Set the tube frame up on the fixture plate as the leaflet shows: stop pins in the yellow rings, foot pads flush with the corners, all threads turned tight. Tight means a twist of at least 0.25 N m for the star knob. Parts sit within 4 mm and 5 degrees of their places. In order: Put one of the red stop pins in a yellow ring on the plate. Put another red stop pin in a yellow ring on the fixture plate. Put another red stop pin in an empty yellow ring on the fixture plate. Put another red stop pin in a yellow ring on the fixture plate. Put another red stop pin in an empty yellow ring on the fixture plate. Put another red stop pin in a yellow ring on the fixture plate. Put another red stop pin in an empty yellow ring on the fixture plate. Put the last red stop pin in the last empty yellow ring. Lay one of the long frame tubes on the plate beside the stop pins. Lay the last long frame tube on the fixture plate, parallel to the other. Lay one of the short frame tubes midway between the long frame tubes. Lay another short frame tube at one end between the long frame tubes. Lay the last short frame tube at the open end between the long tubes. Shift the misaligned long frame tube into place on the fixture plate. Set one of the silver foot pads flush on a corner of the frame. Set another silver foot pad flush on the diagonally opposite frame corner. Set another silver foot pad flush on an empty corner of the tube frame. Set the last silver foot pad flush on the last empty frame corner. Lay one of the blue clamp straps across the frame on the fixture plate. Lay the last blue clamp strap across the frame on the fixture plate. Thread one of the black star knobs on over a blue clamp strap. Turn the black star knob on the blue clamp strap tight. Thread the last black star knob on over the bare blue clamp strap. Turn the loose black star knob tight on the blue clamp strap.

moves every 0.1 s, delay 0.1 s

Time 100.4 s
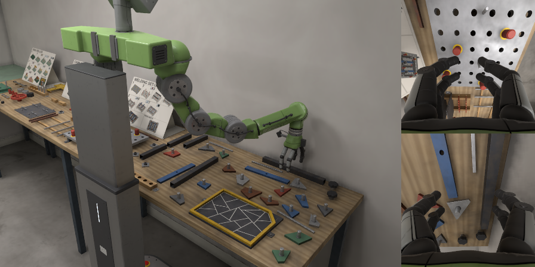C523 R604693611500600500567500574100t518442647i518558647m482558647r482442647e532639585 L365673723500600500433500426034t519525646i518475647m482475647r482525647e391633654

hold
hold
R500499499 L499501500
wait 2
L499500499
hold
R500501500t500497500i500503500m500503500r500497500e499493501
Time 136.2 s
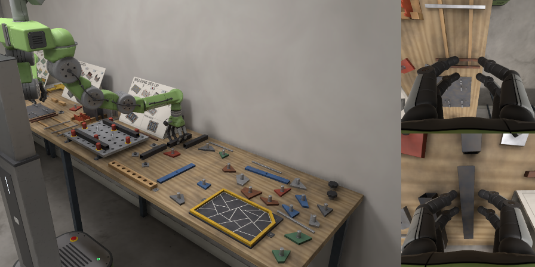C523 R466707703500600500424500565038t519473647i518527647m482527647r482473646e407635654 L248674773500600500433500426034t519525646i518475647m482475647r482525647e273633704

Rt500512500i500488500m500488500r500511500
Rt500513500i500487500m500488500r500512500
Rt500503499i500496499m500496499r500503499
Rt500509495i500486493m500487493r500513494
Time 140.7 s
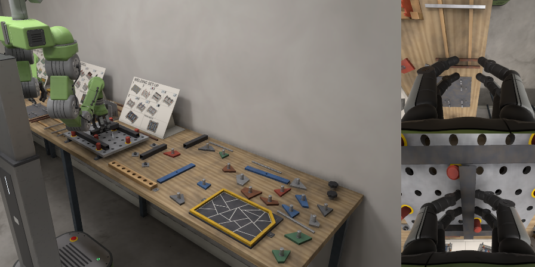C523 R361693706500600500425500566019t519483645i518517645m482517645r482482645e359651632 L248674773500600500433500426034t519525646i518475647m482475647r482525647e274632704

hold
R500498499
hold
R500499499
R500505498
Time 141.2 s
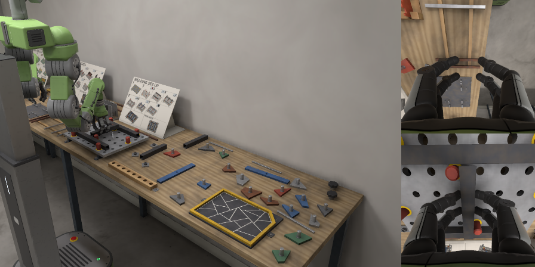C523 R362694706500600501425500566019t519483645i518517645m482517645r482482645e359651631 L248674773500600500433500426034t519525646i518475647m482475647r482525647e274632704

R500509498
R500510499
R500508499t500518492i500474487m500475488r500525488
Rt500506498i500490497m500491497r500509497
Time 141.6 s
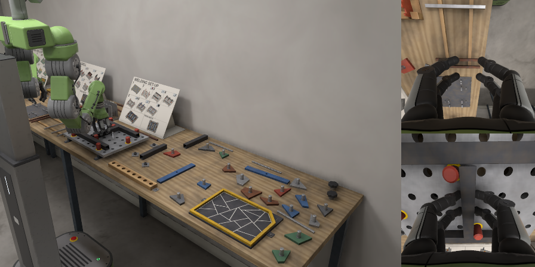C523 R361698706500600500425500566019t519483645i518518645m482517645r482482645e359653631 L248674774500600500433500426034t519525646i518475647m482475647r482525647e274632704

Rt500499500i500501500m500501500r500499500
Rt500499500i500501500m500501500r500499500
Rt500499500i500501500m500501500r500499500
Rt500498500i500501500m500501500r500498500
Rt500495500i500505500m500505500r500495500
Rt500494500i500506500m500506500r500494500
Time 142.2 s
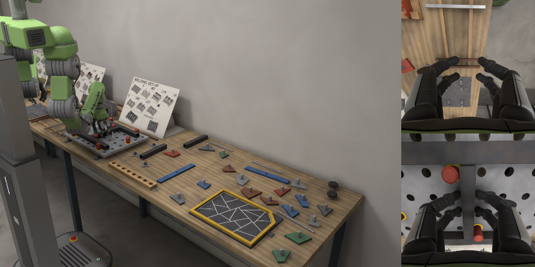C523 R361698706500600501425500566026t519479646i518521646m482521646r482478646e359653631 L248674773500600500433500426034t519525646i518475647m482475647r482525647e274632704

Rr500496501
Rm500503501r500498501
R500496499t500499501r500499501
R500489499
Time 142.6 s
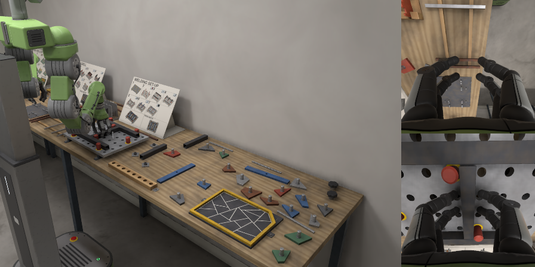C523 R361698706500600501425500566036t519474646i518526646m482526647r482474647e359653631 L248674773500600500433500426034t519525646i518475647m482475647r482525647e274632704

R501479498t500496500i500504500m500504500r500496500
R502467496t500496500
R507461490
R515462482499499500500
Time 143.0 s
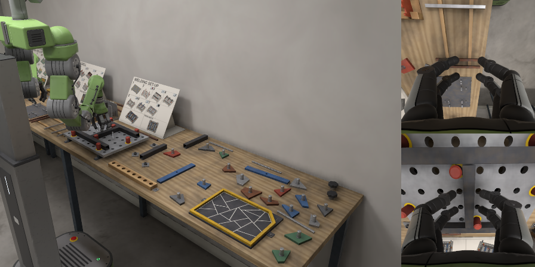C523 R363685705500600501425499566043t519470647i518529646m482529647r482471647e359647631 L247674774500600500433500426034t519525646i518475647m482475647r482525647e274632704

R524468473
R530478466499499500500
R533487463
R533494463499499500500e497489473
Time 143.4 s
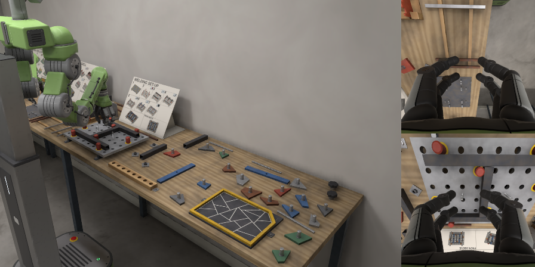C523 R375675692500600501424499564044t519470647i518530646m482530647r482470647e359639621 L248674773500600500433500426034t519525646i518475647m482475647r482525647e274632704

R529498468
R521500475
R513501483
R506501492
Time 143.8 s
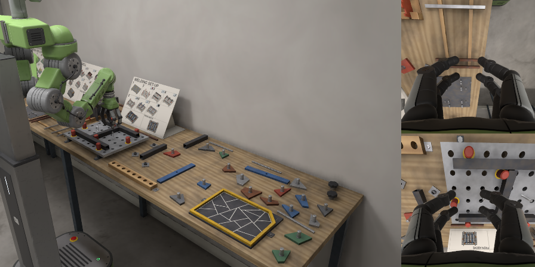C523 R384674682499600500423499564044t519470647i518530646m482530647r482470647e358637614 L248674773500600500433500426034t519525646i518475647m482475647r482525647e274632704

hold
hold
hold
hold
hold
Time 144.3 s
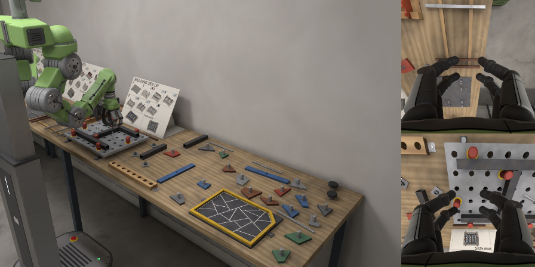C523 R384675681500600500423500564044t519470647i518530646m482530647r482470647e358637614 L248674773500600500433500426034t519525646i518475647m482475647r482525647e274632704

R501500498
hold
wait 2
B502497500
B506488500
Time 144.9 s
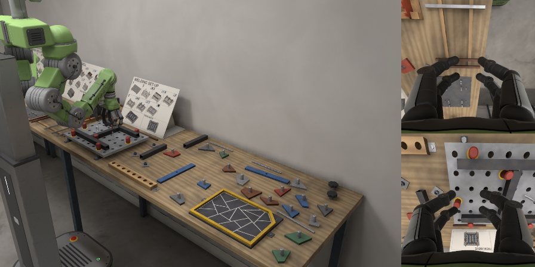C523 R385675681500600500423500564044t519470647i518530646m482530647r482470647e358637614 L248674773500600500433500426034t519525646i518475647m482475647r482525647e274632704

B511475500
B516462500
B521452500
B524446500
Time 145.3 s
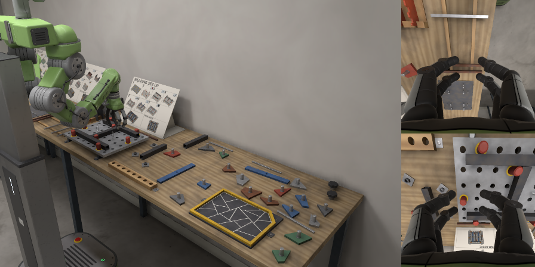C523 R396674678501600500423501564044t519470647i518530646m482530647r482470647e373637609 L259674770501600500433500426034t519525646i518475647m482475647r482525647e290632699

B525444500
B524446500
B521451500
B518459500
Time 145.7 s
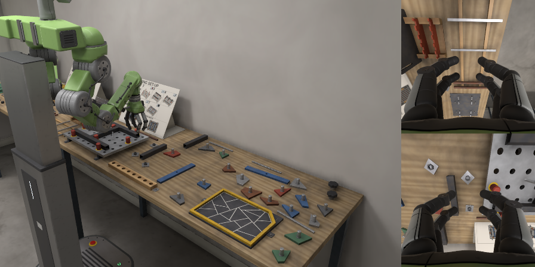C523 R424675670499600500423500564044t519470647i518530646m482530647r482470647e398637602 L286673762500600500433500426034t519525646i518475647m482475647r482525647e314632692

B514470500
B508483500
hold
hold
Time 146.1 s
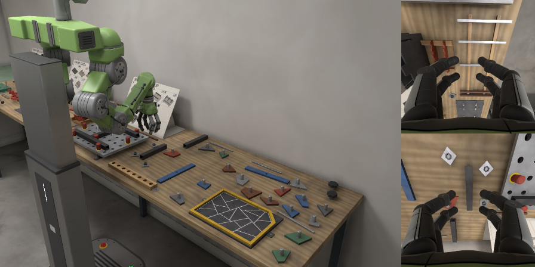C523 R435675666499600500423500564044t519470647i518530646m482530647r482470647e407637599 L298673758499600500433500426034t519525646i518475647m482475647r482525647e323632689

hold
hold
hold
hold
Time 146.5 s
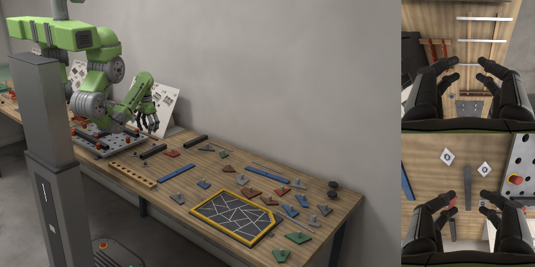C523 R433675667500600500423500564044t519470647i518530646m482530647r482470647e407637599 L296674759500600500433500426034t519525646i518475647m482475647r482525647e323632689

hold
hold
hold
hold
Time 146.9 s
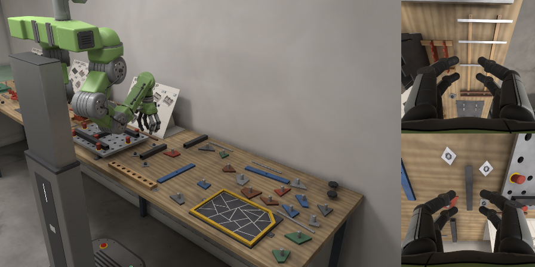C523 R434675666500600500423500564044t519470647i518530646m482530647r482470647e407637599 L297674759500600500433500426034t519525646i518475647m482475647r482525647e323632689

R497508500
R497518501
R498525501
R499527500
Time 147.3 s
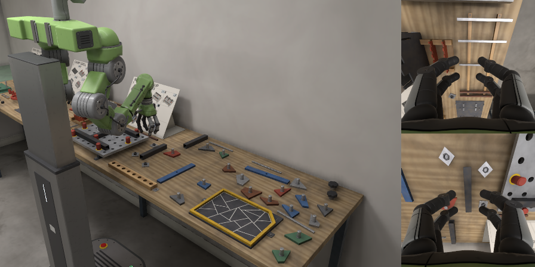C523 R433680667500600500423500564044t519470647i518530646m482530647r482470647e407642599 L296674759500600500433500426034t519525646i518475647m482475647r482525647e323632689

R499524499e498513496
R500520499e498509496
R499516499
R500511499
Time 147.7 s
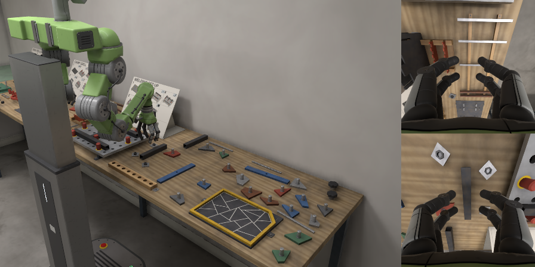C523 R433690667500600499423500564044t519470647i518530646m482530647r482470647e406647598 L297674759500600500433500426034t519525646i518475647m482475647r482525647e323632689

R500506498501499500500
R500503498
R500501499
hold
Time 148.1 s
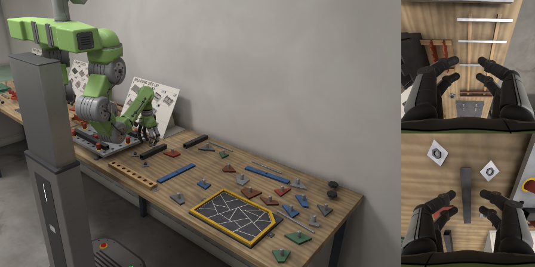C523 R433693667500600500423500563044t519470647i518530646m482530647r482470647e406648597 L297674759500600500433500426034t519525646i518475647m482475647r482525647e323632689

hold
hold
R503510499t500501500m500499500r500501500
R505520499t500506499i500492499m500491498r500509498
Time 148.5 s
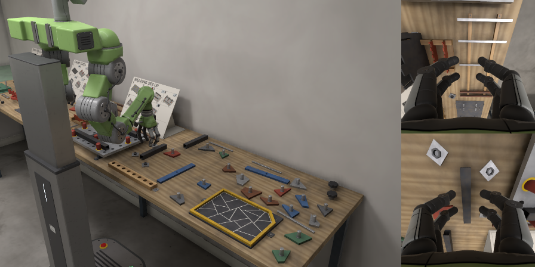C523 R433694668500600500423500563044t519470647i518530646m482530647r482470647e406649597 L297674759500600500433500426034t519525646i518475647m482475647r482525647e323632689

R504525498499501500500t500502500i500499500m500498500r500502500
R502523499t500504499i500494499m500494499r500506499
R501519499t500499501i500501501m500502501r500498501
R501514499
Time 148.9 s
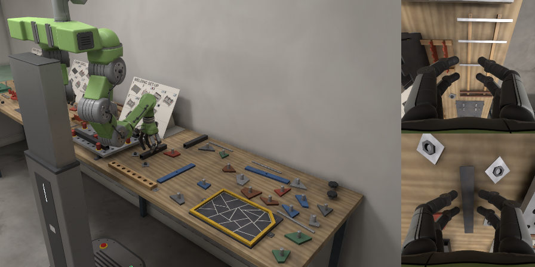C523 R434704668500600499423500564035t519474646i518525646m482525646r482475646e406653597 L297674759500600500433500426034t519525646i518475647m482475647r482525647e323632689

R500508499
R500504498
hold
hold
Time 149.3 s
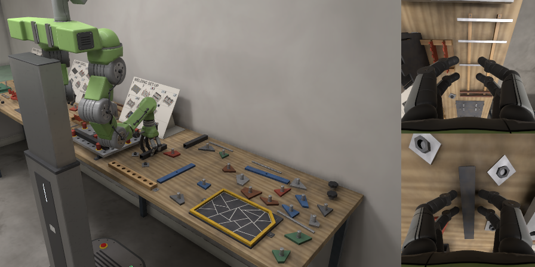C523 R434707667500600499423500564038t519473647i518527647m482527647r482473647e406653597 L297674759500600500433500426034t519525646i518475647m482475647r482525647e323632689

hold
Rt500507500i500494500m500494500r500506500
Rt500512500i500489500m500489500r500511500
Rt500513500i500488500m500488500r500512500
Rt500504499i500495499m500495499r500505499
Rt500511494i500484493m500484493r500515493
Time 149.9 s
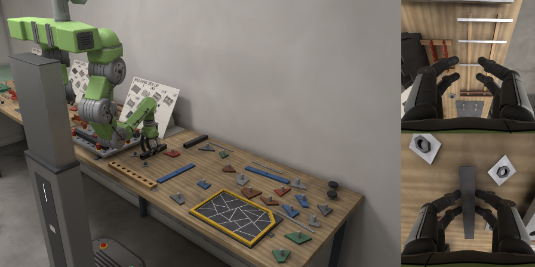C523 R434707667500600499423500564022t519482648i518519647m482519647r482482647e406653597 L297674759500600500433500426034t519525646i518475647m482475647r482525647e323632689

Rt500521489i500471485m500471485r500528485
R500494499t500526487i500465481m500465481r500534481
R500484499t500525487i500465480m500465480r500534481
R499471500
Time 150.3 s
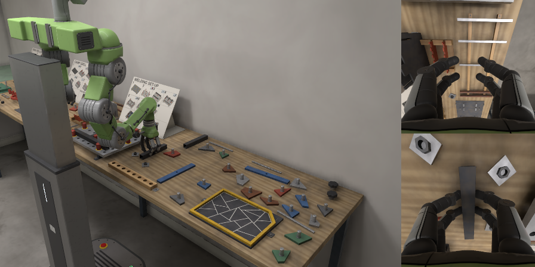C523 R434705667500600499423500564019t519483646i518518646m482518646r482483646e406653597 L297674759500600500433500426034t519525646i518475647m482475647r482525647e323632689

R497457500
R488453503
R474458507500501500500
R461469511
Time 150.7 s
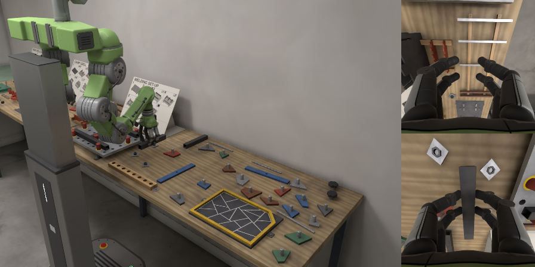C523 R431688669500600500423500564018t519483646i518518646m482518646r482483646e407646599 L297674759500600500433500426034t519525646i518475647m482475647r482525647e323632689

R452481514500501500500
R449491515
R449496515501501501500
R452500514501501501500
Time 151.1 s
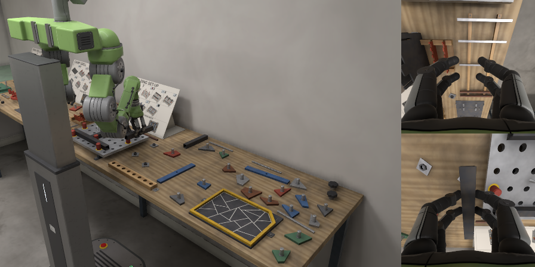C523 R411682675501600499424501565018t519483646i518518646m482518646r482483646e407645603 L297674759500600500433500426034t519525646i518475647m482475647r482525647e323632689

R456502512
R463504510
R470506508501501501500
R479509505
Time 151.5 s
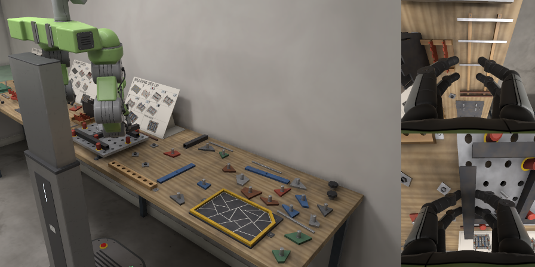C523 R393683680500600500425501566018t519483646i518518646m482518646r482483646e405647610 L297674759500600500433500426034t519525646i518475647m482475647r482525647e323632689

R489511502
R496509500
R499505499
R500502498500500500500
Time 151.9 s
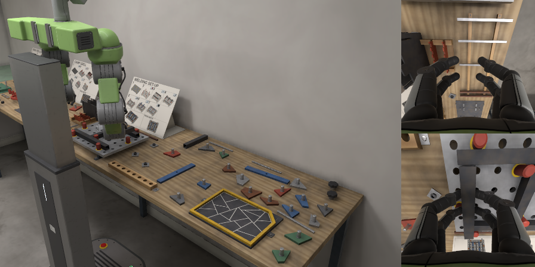C523 R388688682500600500425500566018t519483646i518518646m482518646r482483646e405651611 L297674759500600500433500426034t519525646i518475647m482475647r482525647e323632689

hold
R500499499
hold
hold
R502499497501500500500
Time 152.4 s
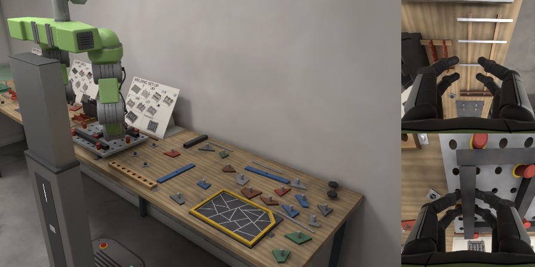C523 R388688682500600500425500566018t519483646i518518646m482518646r482483646e405651611 L297674759500600500433500426034t519525646i518475647m482475647r482525647e323632689

R503501496502500500500
R502505497
R501508498e501502498
R500510499e501501497
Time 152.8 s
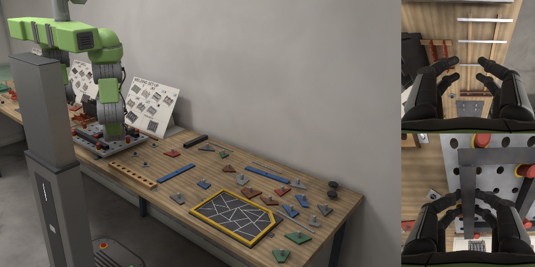C523 R389690681500600501425499566018t519483646i518518646m482518646r482483646e405652609 L297674759500600500433500426034t519525646i518475647m482475647r482525647e323632689

R500510499
R500506498
hold
hold
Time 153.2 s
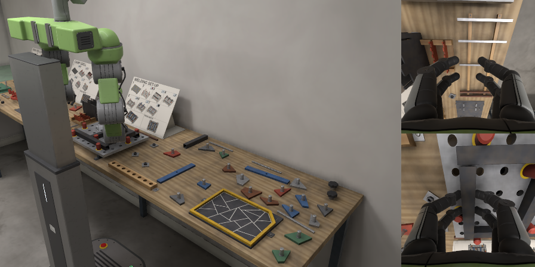C523 R389693681500600501425499566018t519483646i518518646m482518646r482483646e405653608 L297674759500600500433500426034t519525646i518475647m482475647r482525647e323632689

R500504499
R500510499
R500510499
R500508498t500519492i500472487m500473487r500527488
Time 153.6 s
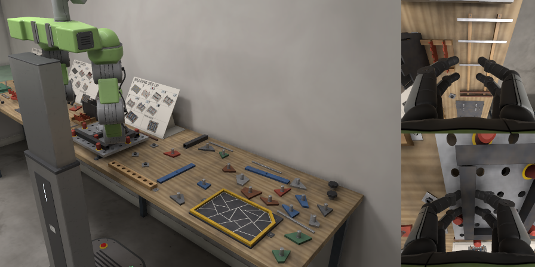C523 R389696681500600501425499566018t519483646i518518646m482518646r482483646e406655608 L297674759500600500433500426034t519525646i518475647m482475647r482525647e323632689

Rt500507498i500490497m500490497r500510497
Rt500499500i500501500m500501500r500499500
Rt500499500i500501500m500501500
R500499499t500498500i500501500m500501500r500498500
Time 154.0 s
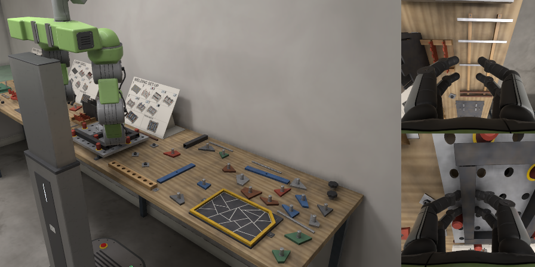C523 R389698681500600501425499567022t519482646i518520646m482520646r482482646e406655607 L297674759500600500433500426034t519525646i518475647m482475647r482525647e323632689

Rt500498500i500501500m500501500r500498500
Rt500494500i500505500m500505500r500494500
Rt500494500i500506500m500506500r500494500
hold
hold
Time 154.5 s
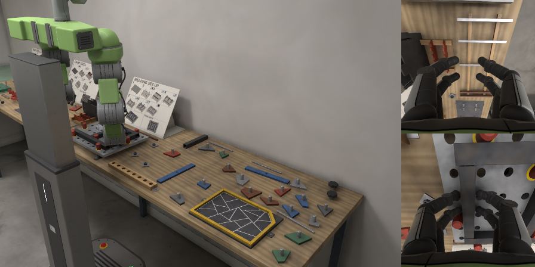C523 R389698681500600501425499566034t519475646i518525646m482525647r482476646e406655608 L297674759500600500433500426034t519525646i518475647m482475647r482525647e323632689

R500491498t500499500
R501482499500498500500t500497500i500503500m500503500r500497500
R506476500500490500500t500496500i500504500m500504500r500496500
R513473501500482500500i500503500
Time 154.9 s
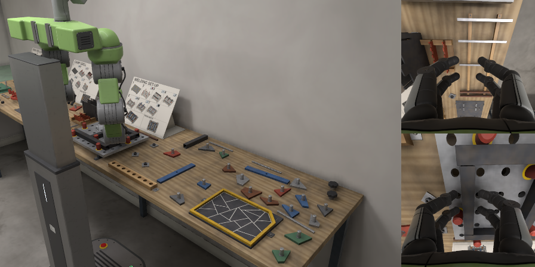C523 R390693681500600501423499564039t519473646i518528647m482527647r482473646e405652608 L297674759500600500433500426034t519525646i518475647m482475647r482525647e323632689

R523478503499476500500
R531485505499472499500
R535491506500471499500
R536494506500470500500
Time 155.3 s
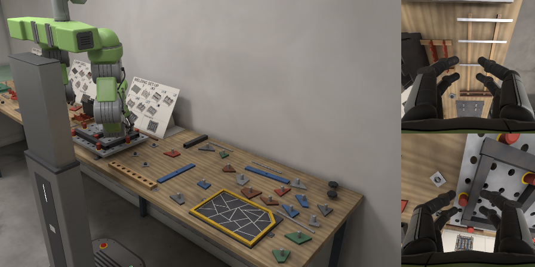C523 R400685683500600501405499532044t519470646i518530647m482530647r482470646e407645610 L297674759500600500433500426034t519525646i518475647m482475647r482525647e323632689

R536497506500470500500
R536498506501470499500
R536499506501471499500
R536499506500471499500
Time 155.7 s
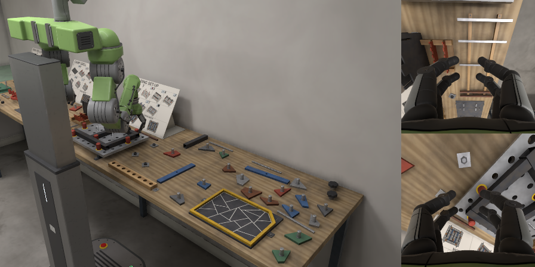C523 R416683686499600500401499488044t519470646i518530647m482530647r482470646e409641613 L297674759500600500433500426034t519525646i518475647m482475647r482525647e323632689

R536499507500471499500
R536500506500471500500
R537499506501470499500
R536499506501470499500
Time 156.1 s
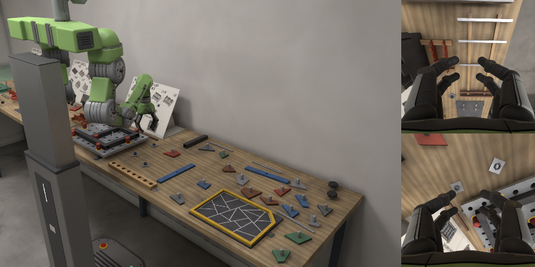C523 R431684690499600499415498447044t519470646i518530647m482530647r482470646e413638618 L297674759500600500433500426034t519525646i518475647m482475647r482525647e323632689

R536499506501471499500
R536499505500471499500
R536499506500471499500
R536499506501470500500
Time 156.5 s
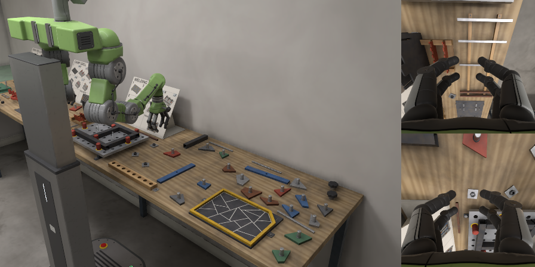C523 R447683693499600499445499416044t519470646i518530647m482530647r482470646e418634625 L297674759500600500433500426034t519525646i518475647m482475647r482525647e323632689

R536500506501470500500
R536500506501471499500
R536499506501471499500
R536499506500471499500e519485515 Le500501500
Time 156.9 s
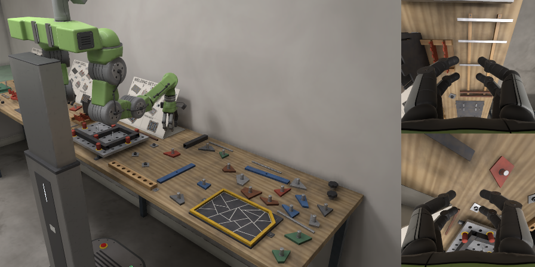C523 R463684697499600500486500401044t519470646i518530647m482530647r482470646e426630631 L297674759500600500433500426034t519525646i518475647m482475647r482525647e323632689

R536500506500471499500e520484515 Le500502501
R535500506501471499500
R535502506501471500500
R535503505501472500500
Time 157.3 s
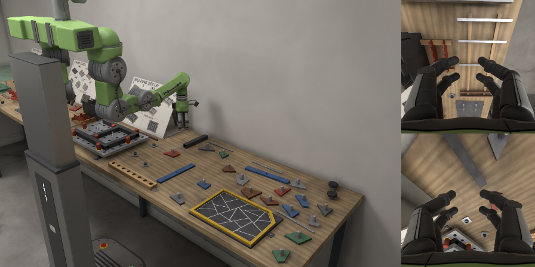C523 R478684700500600499530499405044t519470646i518530647m482530647r482470646e435623638 L297674759500600500433500426034t519525646i518475647m482475647r482525647e323633689

R531505505501474499500
R526507504501476499500e517498511
R520509503501480499500e514504508 Le500500501
R514511502501484499500e510507506 Le500498501
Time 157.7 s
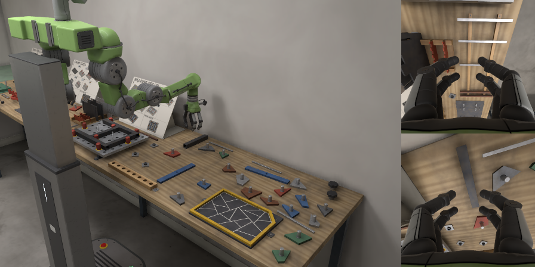C523 R491687702499600499563500422044t519470646i518530647m482530647r482470646e443622643 L297674759500600500433500426034t519525646i518475647m482475647r482525647e323633689

R508512500501490499500
R503511499500494500500
R500507499500497500500
R500504499
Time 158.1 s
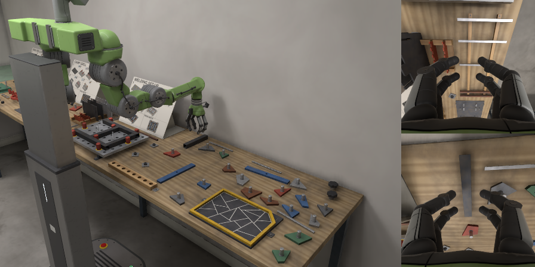C523 R494692703500600499573500432044t519470646i518530647m482530647r482470646e444623644 L297674759500600500433500426034t519525646i518475647m482475647r482525647e323633689

hold
hold
hold
R503506503t500501500i500499500m500498500r500501500
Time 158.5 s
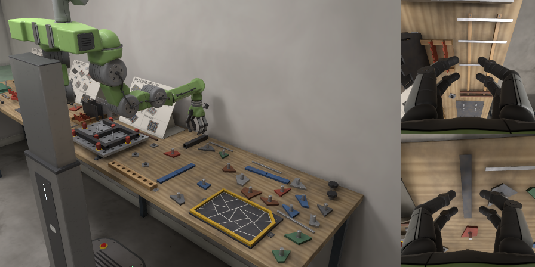C523 R494693703500600500573500432044t519470646i518530647m482530647r482470646e444624644 L297674759500600500433500426034t519525646i518475647m482475647r482525647e323633689

R506513508t500506499i500491498m500490498r500509498
R507519509501500500500t500502500i500498500m500498500r500502500
R505522507t500505499i500493499m500493499r500507499
R503520503t500499501i500502501m500502501r500498501
